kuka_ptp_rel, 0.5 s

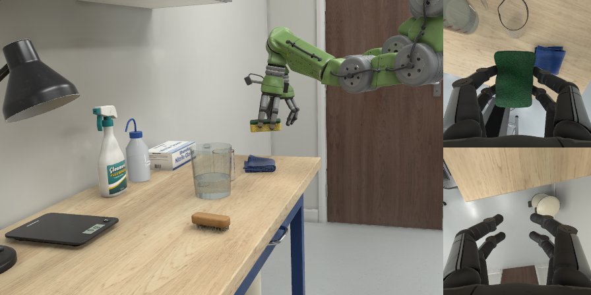R joints 21 33 26 48 129 135 118, 604 -401 125, 0 0 -100, 99 -17 0, 45, tips 18 -31 146, 18 30 146, -18 30 147, -18 -30 146. L joints -30 14 56 45 120 135 -98, 568 -35 178, 19 7 -98, 28 -96 -1, 52, tips 18 31 146, 18 -37 147, -18 -38 146, -18 26 147. Torso joints 835. Camera 150 1498 423, 34 -92 -20, -94 -34 -5

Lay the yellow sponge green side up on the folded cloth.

R: PTP_REL {A1 -0.05, A2 -1.32, A3 4.28, A4 -3.20, A5 0.32, A6 -0.48, A7 0.38}
R: GRIP(44.8)
L: PTP_REL {A1 -4.84, A2 24.13, A3 -28.14, A4 -11.74, A5 13.77, A6 -23.50, A7 20.24}
L: GRIP(37.1)
SET_torso({t1 -4.9})
